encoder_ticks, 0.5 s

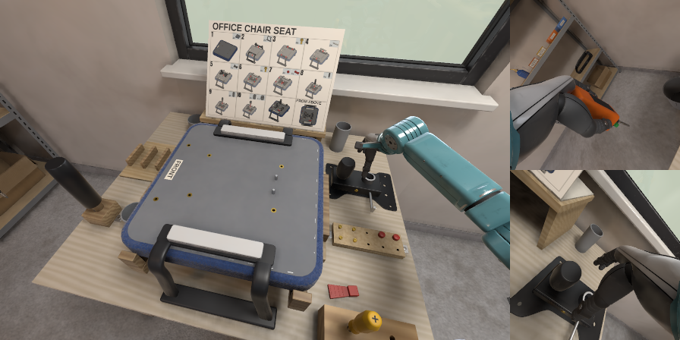R joints 44 45 -33 76 30 -63 40, 602 -434 122, 0 0 -100, 92 -39 0, 96, tips 15 -10 124, 24 103 125, 6 103 125. L joints 70 58 -41 66 37 -80 43, 583 599 300, -2 5 -100, -67 -74 -2, 35, tips 21 -21 124, 23 -71 125, 6 -69 124. Torso joints 291. Base. Camera 153 -11 644, 66 -9 -75, -14 -99 0
2549,2560,1673,2917,2393,1336,2506,96,15,-10,124,24,103,125,6,103,125,2847,2709,1587,2798,2471,1136,2541,35,21,-21,124,23,-71,125,6,-69,124,291,0,0,2048

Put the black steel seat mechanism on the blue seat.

2526,2496,1655,2790,2345,1448,2499,96,15,-10,123,24,103,126,6,103,125,2848,2709,1587,2799,2471,1134,2541,20,22,-63,106,21,-47,118,6,-50,116,291,0,0,2048
